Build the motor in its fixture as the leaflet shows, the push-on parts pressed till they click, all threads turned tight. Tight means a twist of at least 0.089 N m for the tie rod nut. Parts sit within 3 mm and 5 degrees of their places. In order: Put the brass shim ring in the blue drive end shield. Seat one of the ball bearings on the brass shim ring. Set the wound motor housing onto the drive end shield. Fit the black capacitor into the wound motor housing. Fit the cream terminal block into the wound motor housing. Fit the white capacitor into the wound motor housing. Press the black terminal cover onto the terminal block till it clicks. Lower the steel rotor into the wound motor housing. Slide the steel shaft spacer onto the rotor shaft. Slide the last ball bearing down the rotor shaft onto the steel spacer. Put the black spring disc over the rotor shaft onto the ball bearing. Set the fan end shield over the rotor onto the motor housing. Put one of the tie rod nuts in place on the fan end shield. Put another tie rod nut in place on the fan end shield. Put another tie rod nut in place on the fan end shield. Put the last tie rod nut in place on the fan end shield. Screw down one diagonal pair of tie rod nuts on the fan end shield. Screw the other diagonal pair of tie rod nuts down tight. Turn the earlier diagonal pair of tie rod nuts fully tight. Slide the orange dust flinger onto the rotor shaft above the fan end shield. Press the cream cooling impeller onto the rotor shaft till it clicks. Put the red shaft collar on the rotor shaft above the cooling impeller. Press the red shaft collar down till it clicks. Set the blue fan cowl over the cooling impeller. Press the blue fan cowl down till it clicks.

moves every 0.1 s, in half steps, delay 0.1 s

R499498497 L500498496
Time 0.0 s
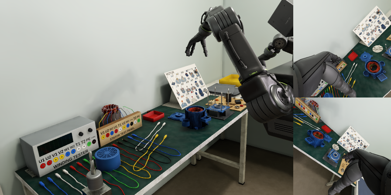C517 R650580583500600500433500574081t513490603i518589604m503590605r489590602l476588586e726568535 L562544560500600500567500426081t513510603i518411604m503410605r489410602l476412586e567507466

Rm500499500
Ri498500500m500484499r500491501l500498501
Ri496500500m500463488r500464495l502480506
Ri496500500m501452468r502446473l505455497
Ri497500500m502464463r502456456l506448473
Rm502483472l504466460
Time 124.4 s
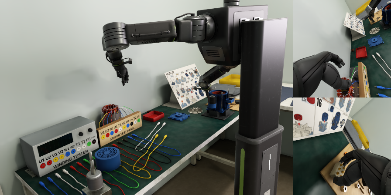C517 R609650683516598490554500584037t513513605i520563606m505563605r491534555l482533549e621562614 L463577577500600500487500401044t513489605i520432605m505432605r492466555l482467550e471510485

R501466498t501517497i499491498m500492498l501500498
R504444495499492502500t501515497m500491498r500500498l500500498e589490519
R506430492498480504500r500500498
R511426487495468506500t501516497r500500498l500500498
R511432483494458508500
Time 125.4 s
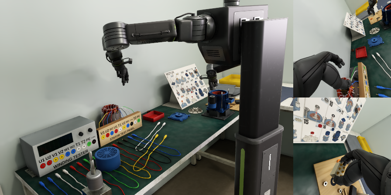C517 R611629678514599492515506599035t512515604i520562605m505562605r492534549l482534544e657554618 L463577577500600500487500401044t513489605i520432605m505432605r492466555l482467550e471510485

R511452472496448509500
R510454469497450510500
R510454467497450510500
R510454465497448510500
R509454462497448510500
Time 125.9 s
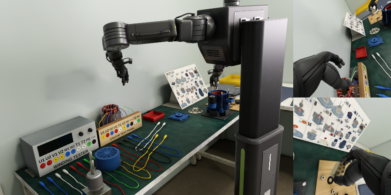C517 R613619672510599495478507597035t512515604i520562605m505562605r492535548l482535543e672545616 L463577577500600500487500401044t513489605i520432605m505432605r492466555l482467550e471510485

R510454461498448508500
R509456458498448508500
R509456458498448508500
R508458457500450509500
R508458457500450509500
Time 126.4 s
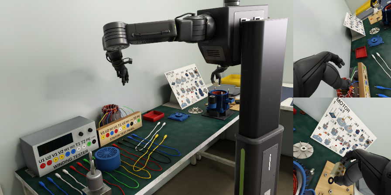C517 R614610664506600496443506582035t512515604i520562605m505562605r492535548l482535543e683533613 L463577577500600500487500401044t513489605i520432605m505432605r492466555l482467550e471510485

R509460455501448507500
R509462455501448507500
R509464455503448508500
R509468455504450506500
R509470455505450507500
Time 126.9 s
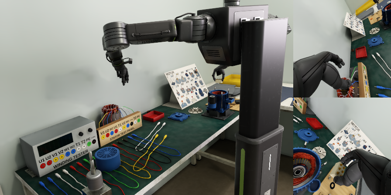C517 R616603655502600499417502556035t512514605i520562605m505562605r492535548l482535543e690522610 L463577577500600500487500401044t513489605i520432605m505432605r492466555l482467550e471510485

R507472454505450507500
R507476454505448507500
R507478454506448505500
R509480455506448505500
R509484455507450504500
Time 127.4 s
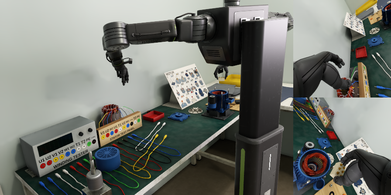C517 R617598646498600502403497525035t512514605i520562605m505562605r492535548l482535543e694515607 L463577577500600500487500401044t513489605i520432605m505432605r492466555l482467550e471510485

R508486453507450504500
R510490452507450504500
R510494452507448504500
R510498452508448502500
R513502451510448503500
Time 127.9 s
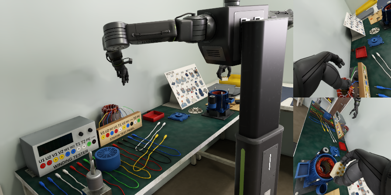C517 R619595636493600507401494484035t512514605i520562605m505562605r492535548l482535543e696512605 L463577577500600500487500401044t513489605i520432605m505432605r492466555l482467550e471510485

R513506451510450503500
R515508452508450502500
R513514451509450500500
R513518451509448500500
R514526453512450499500
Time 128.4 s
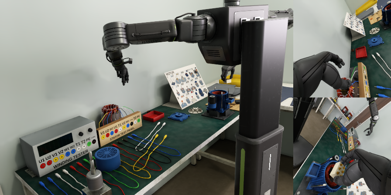C517 R622597626489599510414496449035t512514605i520562605m505562605r492535548l482535543e696511604 L463577577500600500487500401044t513489605i520432605m505432605r492466555l482467550e471510485

R515536456510450498500
R512552466508460497500
R507570477505472498500
R503582488
R503586495
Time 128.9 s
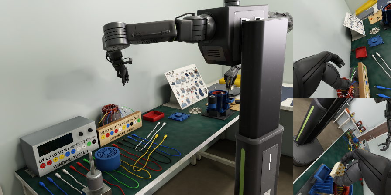C517 R624608619486598513433500426035t512514605i520562605m505562605r492535548l482535543e694516606 L463577577500600500487500401044t513489605i520432605m505432605r492466555l482467550e471510485

R502570496
R502542496
hold
R501504498
hold
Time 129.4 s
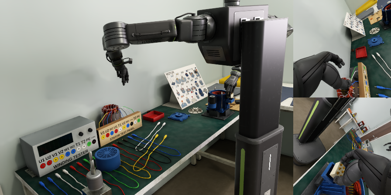C517 R624619618486598513434500425035t512514605i520562605m505562605r492535548l482535543e691525608 L463577577500600500487500401044t513489605i520432605m505432605r492466555l482467550e471510485

hold
hold
hold
R500498500
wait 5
R503502499501500503500
R504508497
R504518497501502503500
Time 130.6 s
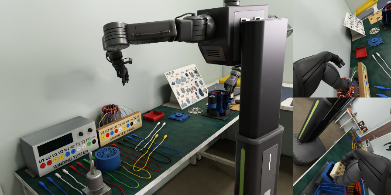C517 R624619619486598513433500425035t512514605i520562605m505562605r492535548l482535543e691525608 L463577577500600500487500401044t513489605i520432605m505432605r492466555l482467550e471510485

R502528496e489514508
R501528498
R501524498
hold
R503508499
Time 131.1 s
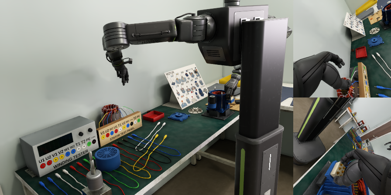C517 R624624618485598513433500426035t513515605i520562605m506562605r492535548l482535543e690527609 L463577577500600500487500401044t513489605i520432605m505432605r492466555l482467550e471510485

hold
Ri500492499m499492498r500501499l500500499
hold
hold
Rt500508499i500496500m500496499
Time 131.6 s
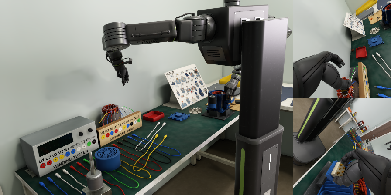C517 R624624618485598513433499426035t512514605i520562605m505562605r492535547l481535543e690528609 L463577577500600500487500401044t513489605i520432605m505432605r492466555l482467550e471510485

Rt499500500i499500500m501500500r500499501l500500501
Rt500499500i500501500m500501500
Rt500499500i500502500m500502500
Rt500498500i500503500m500502500
Rt500497500i500504501m500503500
Rt500495500i500508501m500506500r500500502l501499502
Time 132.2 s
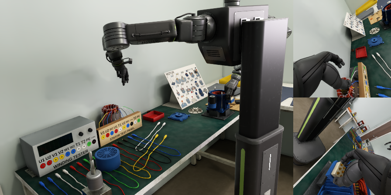C517 R624624618485598513433499426039t512512605i519563605m505565605r492534548l481535543e690528609 L463577577500600500487500401044t513489605i520432605m505432605r492466555l482467550e471510485

Rt500497500i501510501r500501504
Ri501511501r500499504l501498503
Ri500503500m500501500r500500502l501498503
R501482498i500499500r500500502
R501452498i500497500r500500503
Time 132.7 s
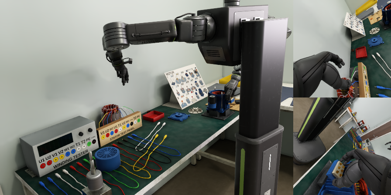C517 R624625619485598513433500426051t512508605i520573606m505570605r492534552l482532547e689528609 L463577578500600500487500401044t513489605i520432605m505432605r492466555l482467550e471510485

R501422498r500500502l500500501
R501406498r500500502l500500501
R505408509497508501500l500500501
R514424527493520501500l500500501
R521444548489532504500
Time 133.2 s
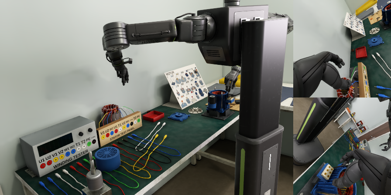C517 R624611619485598513432500427050t512508605i520570606m505570605r492534555l482532549e694518607 L463577577500600500487500401044t513489605i520432605m505432605r492466555l482467550e471510485

R530464566486540502500
R537480578486544502500l500501501
R543492585486546502500
R547500585487546500500
R550508585487546498500
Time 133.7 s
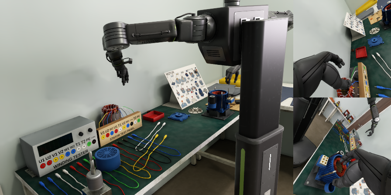C517 R630603632487599508415493448050t512508605i520570606m505570605r492534555l482533550e696513605 L463577577500600500487500401044t513489605i520432605m505432605r492466555l482467550e471510485

R554514582487546498500
R557520579490548497500
R559524575492548498500
R559528571493548496500
R560528565493548496500
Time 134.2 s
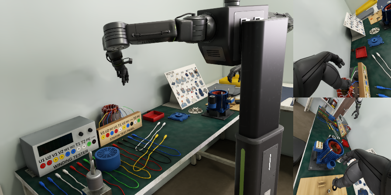C517 R643607652490599502402490485050t512508605i520570606m505570605r492534555l482533550e694517607 L463577577500600500487500401044t513489605i520432605m505432605r492466555l482467550e471510485

R558530559493548496500
R556528554493548496500
R552528548495548496500
R550526542495548496500
R549526537495548496500
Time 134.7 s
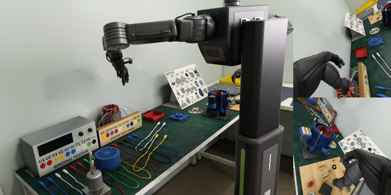C517 R654613664492600499402493520050t512508605i520570606m505570605r492534555l482533550e692522608 L463577577500600500487500401044t513489605i520432605m505432605r492466555l482467550e471510485

R546524534495548496500
R544524528496548494500
R540524524498548495500
R539522521498548495500
R537522516500548496500
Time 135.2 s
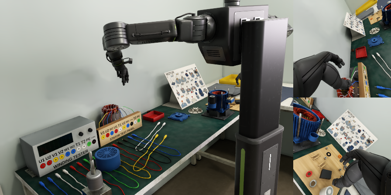C517 R664618671495600498415497553050t512508605i520570606m505570605r492534555l482533550e691525608 L463577577500600500487500401044t513489605i520432605m505432605r492466555l482467550e471510485

R534522512501550494500
R531526509501550494500
R530530508501548494500
R526536506502546496500
R521546502502542496500
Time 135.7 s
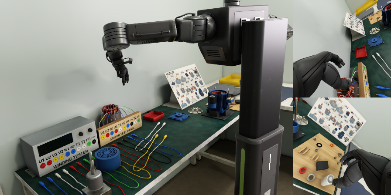C517 R671624674499600499439500579050t512508605i520570606m505570605r492534555l482533550e692527607 L463577577500600500487500401044t513489605i520432605m505432605r492466555l482467550e471510485

R514542498502532496500e495536491
R507526499e496526494
R504512497e498514495
Re498506499
hold
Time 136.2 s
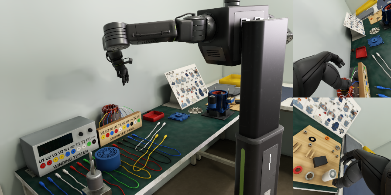C517 R673631675500600500454500589050t512508605i520570606m505570605r492534555l482533550e691532605 L463577577500600500487500401044t513489605i520432605m505432605r492466555l482467550e471510485

hold
R501498498
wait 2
R502518496m500499500
R503536495502502501500t501505500i500498500m500497500l500500499
R501546494t501502500m500498500l501500500
R501544494t501503500
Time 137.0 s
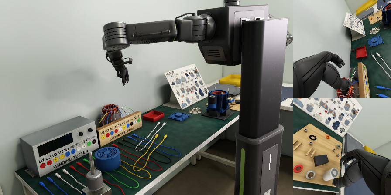C517 R673634675500600500454500589047t512510605i520569606m505569605r492534555l482533550e690535605 L463577577500600500487500401044t513489605i520432605m505432605r492466555l482467550e471510485

R502538496t500508499i500495499m500495499r500500499l500500499e483548489
R502532496t500502500i500499500m500499500r500499500l499500500e483544489
R501520498t500499500
Ri500501500r500500501l500500501
hold
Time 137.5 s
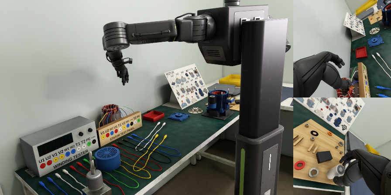C517 R673641674500600500454500589042t513513605i520567606m505567605r492533555l482533550e687545603 L463577577500600500487500401044t513489605i520432605m505432605r492466555l482467550e471510485

hold
R499498497
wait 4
Rt500503500i500497500m500497500
Rt500505500i500495500m500495500
Rt500505500m500495500
Rt500505500i500495500m500495500
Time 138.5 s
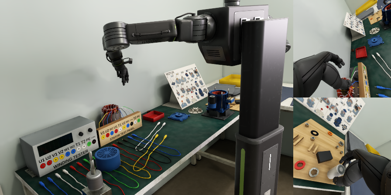C517 R673642674500600500455500589039t513514605i520565605m505565605r492534556l482533550e687545603 L463577577500600500487500401044t513489605i520432605m505432605r492466555l482467550e471510485

Rt500504500i500495500m500495500
Rt500504500i500495500m500495500
Rt500504500i500495500m500495500
Rt500505500i500495500m500495500
Rt500501500i500499500m500499500
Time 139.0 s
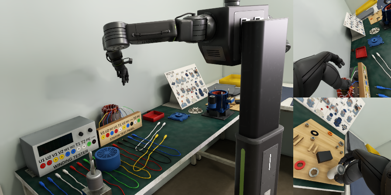C517 R673642674500600500455500589026t513519605i520557605m505557606r492534556l482533550e687545603 L463577577500600500487500401044t513489605i520432605m505432605r492466555l482467550e471510485

Rt500508498i499498499m500497498r500500499l500500499
Rt501515496i499495498m500494497r500500497l500500498
Rt501519494i499492497m500491496l501500498
R501496498l501500498
R501480498i499491498m500490497r500500498l501501498
R501458498r500500498
R495430497499500502500r500500498l500500498e533432505
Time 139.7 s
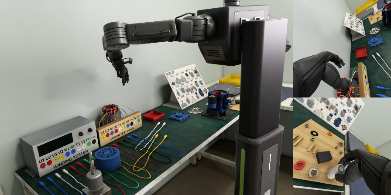C517 R673640674500600500455500589023t513521604i520557605m506557605r492534552l483534547e687544603 L463577578500600500487500401044t513489605i520432605m505432605r492466555l482467550e471510485

R482408496497498501500e535408510
R456396490495494502500t502518495r500500498l500500498
R435392482492492503500
R421396470492490503500
R412402461492488503500r499501498l500501498
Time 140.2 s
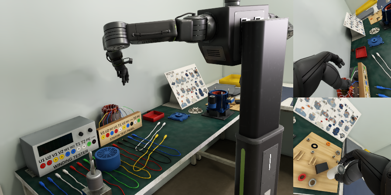C517 R666621673499600498452502588023t513521604i520556605m506556605r492534549l482534545e693525606 L463577577500600500487500401044t513489605i520432605m505432605r492466555l482467550e471510485

R405410453495486502500
R398416448499486502500
R392426443502486501500
R388432438504488500500r500501499
R388440434
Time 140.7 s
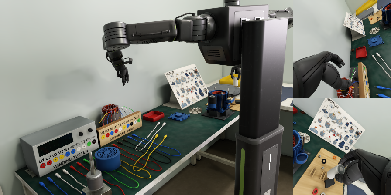C517 R645604663499600495443503582023t513521604i520556605m506556605r491535548l482535543e696510604 L463577577500600500487500401044t513489605i520432605m505432605r492466555l482467550e471510485

R391446431507498499500
R402458432506502501500
R417474437506506501500
R444506455504506502500
R468538473
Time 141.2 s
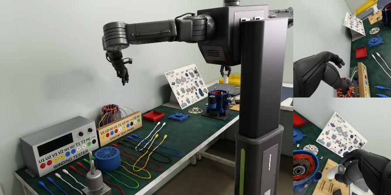C517 R625595649500600500443500582023t513521604i520556605m506556605r491536547l482535543e696509604 L463577577500600500487500401044t513489605i520432605m505432605r492466555l482467550e471510485

R486568487
R495584496
R499588497
R501578498
R502552496
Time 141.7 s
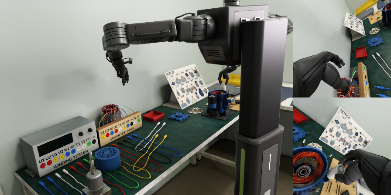C517 R622610647500600500444500583023t513521604i520556605m506556605r491536547l482535543e693520607 L463577578500600500487500401044t513489605i520432605m505432605r492466555l482467550e471510485

R502526496
hold
hold
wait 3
R501504498502500501500t503518495m499490496r500501500
R501510498504500500500
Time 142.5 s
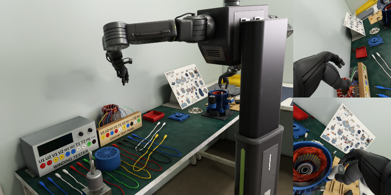C517 R622615647500600500444500583023t513521604i520556605m506556605r491536547l482535543e692525608 L463577577500600500487500401044t513489605i520432605m505432605r492466555l482467550e471510485

R499518497
R501522498
R501526498e490516506
R501530498
R501530498
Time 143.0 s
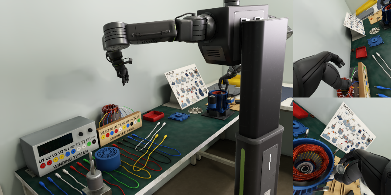C517 R622619647500600502444498583023t514521604i520556605m505556605r492536547l482535543e691528608 L463577577500600500487500401044t513489605i520432605m505432605r492466555l482467550e471510485

R501526498
R502518496
Rt500518495m500491496
hold
hold
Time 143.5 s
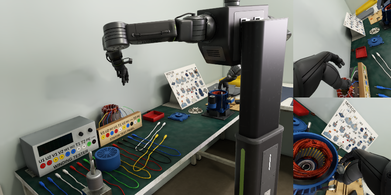C517 R622623647500600502444498583023t514521604i520556605m505556605r492536547l482535543e689531608 L463577577500600500487500401044t513489605i520432605m505432605r492466555l482467550e471510485

hold
Rt500513497i499493498m500493498
Rt500505499i500498499m500498499
Rt500499500i500501500m500501500
Rt500499500i500502500m500501500
Rt500498500i500502500m500502500
R501500498t500498500i500502500m500502500
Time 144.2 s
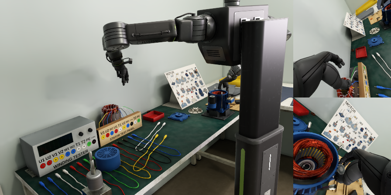C517 R622624647500600502444498583027t514519604i521558605m505558605r492536547l482535543e689531608 L463577577500600500487500401044t513489605i520432605m505432605r492466555l482467550e471510485

Rt500494500i500505500m500506500r500499501l500500501
Rt499492500i500509500m500510500r500500503l501498502
Ri499508500m500508500r500499504l500499504
Rl500499503
Rr500498504
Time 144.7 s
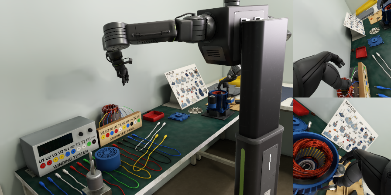C517 R622624647500600502444498583044t513511604i520567605m505567605r492535550l482533546e689531608 L463577577500600500487500401044t513489605i520432605m505432605r492466555l482467550e471510485

Rr500499504l500500501
R501494498r500499503l500500501
R501470498l500500501
R501442498r500500501l500500501
R503422499502502501500l500500501
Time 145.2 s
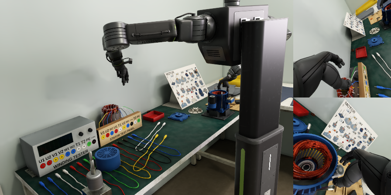C517 R622621647500600502444498583045t513510604i520568605m505568605r492534554l482533548e690530608 L463577577500600500487500401044t513489605i520432605m505432605r492466555l482467550e471510485

R505422503500504500500l501500501
R522454515499514502500l501500502
R539494530497524501500
R559532547497534501500
R573554556498540499500
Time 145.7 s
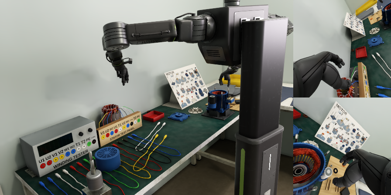C517 R626611650499600501452499588045t513510604i520568605m505568605r492534555l482533550e693521607 L463577577500600500487500401044t513489605i520432605m505432605r492466555l482467550e471510485

R582564560500544500500
R586566562500546500500
R586568562500546500500
R586568562501546498500
R584568561501546498500
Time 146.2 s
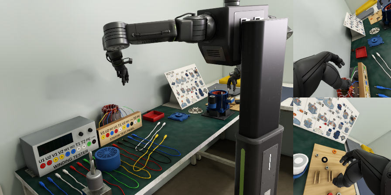C517 R642625664499600500482500598045t513510604i520568605m505568605r492534555l482533550e691528608 L463577577500600500487500401044t513489605i520432605m505432605r492466555l482467550e471510485

R579566557501544498500
R565564545501538498500e466554510
R547560532501530498500
R525542517501518498500
R511520505501510498500
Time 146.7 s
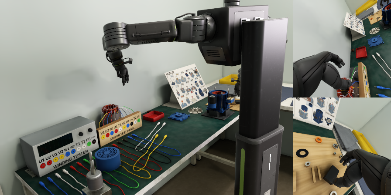C517 R656639674500600500510500600045t513510604i520568605m505568605r492534555l482533550e685539609 L463577578500600500487500401044t513489605i520432605m505432605r492466555l482467550e471510485

hold
R501500498
hold
hold
hold
R500518500t500495500i500505500m500506500
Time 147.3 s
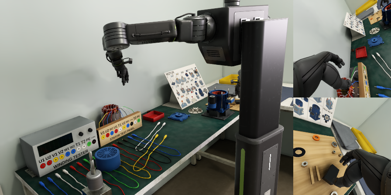C517 R657641675500600500513500599045t513510604i520568605m505568605r492534555l482533550e683541610 L463577577500600500487500401044t513489605i520432605m505432605r492466555l482467550e471511485

R501536498t500491500i500509500m500509500
R499548497
R501546498
R499540497
R501534498
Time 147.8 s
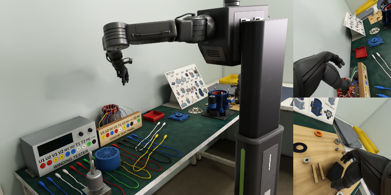C517 R657648675500600500513500599062t513502604i520577605m506577605r492534555l482533550e679547609 L463577577500600500487500401044t513489605i520432605m505432605r492466555l482467550e471511485

R499522497
R501510498499500502500
hold
hold
hold
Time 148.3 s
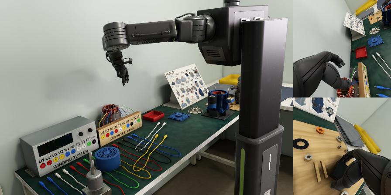C517 R657652675500600500513500599063t513501604i520577605m506577605r492534555l482533550e677551609 L463577577500600500487500401044t513489605i520432605m505432605r492466555l482467550e471511485

Rt500504500i500496500m500497500
Rt500506500i500494500m500495500
Rm500495500
Rt500505500i500494500m500495500
Rt500505500i500495500m500495500
Rt500505500i500495500m500495500
Rt500499500i501500500m500495500
